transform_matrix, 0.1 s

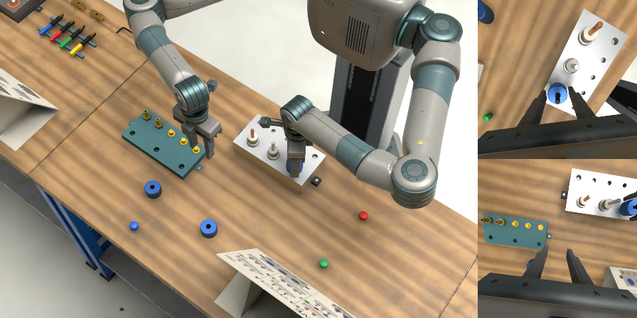R 603 -140 163, 0 0 -100, 0 100 0, 48. L 452 71 88, 0 1 -100, -81 -58 0, 56. Base. Camera 1227 569 1701, -37 -34 -86, -62 78 -4
right matrix: -1.000 -0.004 0.000 0.603 -0.004 1.000 0.001 -0.140 0.000 0.001 -1.000 0.163; gripper: 0.048
left matrix: 0.583 -0.813 0.000 0.452 -0.813 -0.583 0.005 0.071 -0.004 -0.003 -1.000 0.088; gripper: 0.056
base: 0.000 0.000 0.000

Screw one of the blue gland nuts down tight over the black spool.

right matrix: -1.000 -0.004 -0.001 0.602 -0.004 1.000 -0.001 -0.140 0.001 -0.001 -1.000 0.161
left matrix: 0.946 -0.323 -0.004 0.451 -0.323 -0.946 0.004 0.071 -0.005 -0.002 -1.000 0.087
